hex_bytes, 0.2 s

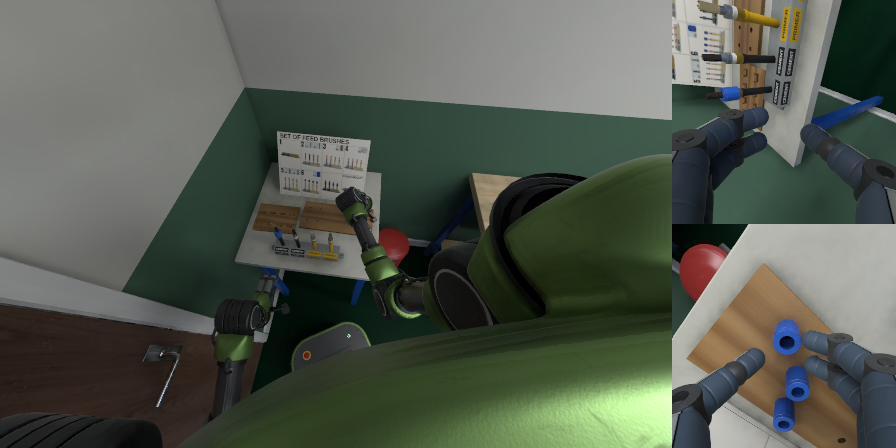R 105 849 508, 2 100 2, -77 3 -64, 30, tips 0 -24 145, 12 23 147, -12 24 147. L -207 731 191, 5 66 75, -4 75 -66, 26, tips 0 22 145, 12 -21 147, -12 -21 147. Base. Head -22 60. Camera 924, 0 87 50, 100 0 0

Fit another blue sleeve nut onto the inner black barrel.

800800800800800800C218008008008008008008008008008017FD805800800800CB4800800800800800800800800800800800800800800
